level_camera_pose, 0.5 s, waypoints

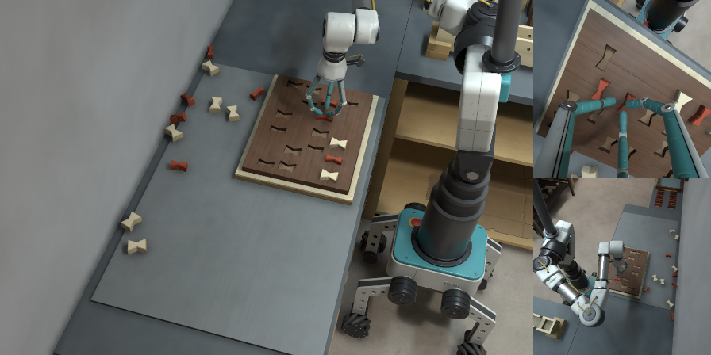R 199 1389 1377, -2 100 -1, -26 -1 -97, 19, tips 0 -21 200, 10 8 198, -11 9 198. Base. Camera 2259, 2 78 63, 100 -2 0
R550847594498600499474499403019t500500500i500500500m500500500 B500500500

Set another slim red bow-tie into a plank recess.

R543844596500600500458500409054t500497500i522510505m484507503
